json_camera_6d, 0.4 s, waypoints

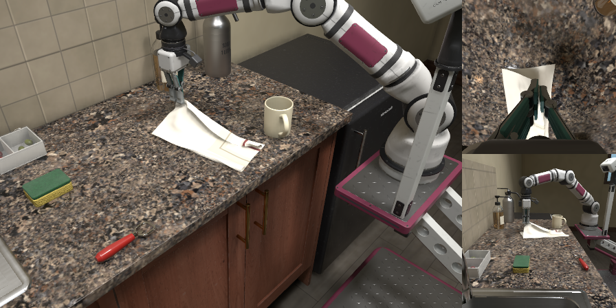R -151 -166 1179, 0 79 61, 56 -51 66, 2. Camera 669, -1 -80 -60
{"arm": {"position": [-0.151, -0.166, 1.179], "rotation": [-0.832, -0.336, 0.442, 0.555, -0.507, 0.659], "gripper": 0.002}}

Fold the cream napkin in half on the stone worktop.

{"arm": {"position": [-0.148, -0.175, 1.161], "rotation": [-0.832, -0.333, 0.443, 0.554, -0.508, 0.659], "gripper": 0.000}}
